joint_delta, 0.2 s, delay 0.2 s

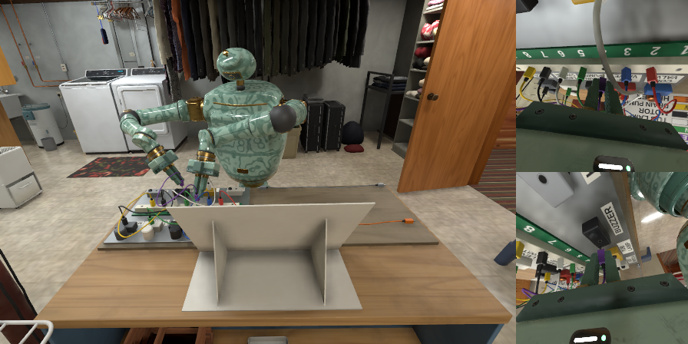R joints 95 63 -89 120 125 -69 -22, 448 -164 90, -1 57 -82, -100 -1 0, 12. L joints 113 6 -107 106 87 -92 130, 526 -36 90, 57 -4 -82, 7 100 0, 12. Torso joints 226. Base. Camera 1188 399 537, -86 -27 -43, -28 96 -3

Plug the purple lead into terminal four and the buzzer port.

R498500478496486522482488 L484496490497480505507488 B500500500
